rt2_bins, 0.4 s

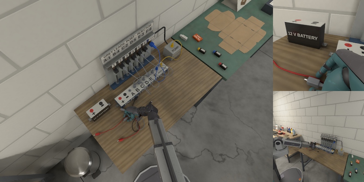R 669 -42 795, -13 56 -82, 97 24 1, 9, tips 15 28 122, 15 69 123, 6 36 87, -8 31 78, -18 32 70. Base. Camera 339 40 1949, 38 -20 -90, -50 -87 -2

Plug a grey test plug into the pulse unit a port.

0 128 128 130 128 128 128 227 128 128 128 128 127 128 128 128 128 128 128 128 128 128 128 128 128 128
